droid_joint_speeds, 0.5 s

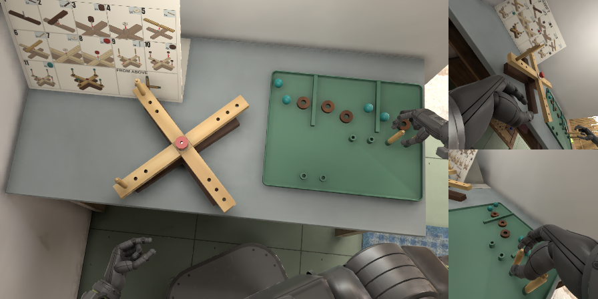R joints -34 50 27 70 110 -53 -46, 292 -555 90, 3 41 -91, 100 -9 -1, 30, tips 13 18 104, 20 60 105, 5 60 105, -8 34 55, -18 33 50. L joints -29 34 -19 101 132 -32 -13, 287 109 107, 1 -100 1, -91 0 41, 8, tips 12 -25 105, 13 -54 106, 6 -37 62, -8 -33 55, -18 -33 50. Torso joints 857. Base. Camera 187 -37 1130, 23 -10 -97, -40 -92 0

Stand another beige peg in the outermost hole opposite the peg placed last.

[-0.02, 0.03, -0.03, 0.00, 0.05, 0.03, -0.01, 0.67, 0.000, 0.006, 0.000, 0.000, -0.006, 0.000, 0.000, -0.003, 0.001, 0.000, 0.000, 0.000, 0.000, 0.000, 0.000, 0.00, 0.01, 0.00, 0.02, 0.00, 0.01, 0.01, 0.90, 0.000, 0.000, 0.000, 0.000, 0.000, 0.000, 0.000, 0.000, 0.000, 0.000, 0.000, 0.000, 0.000, 0.000, 0.000, -0.003, 0.000, 0.000, 0.000]
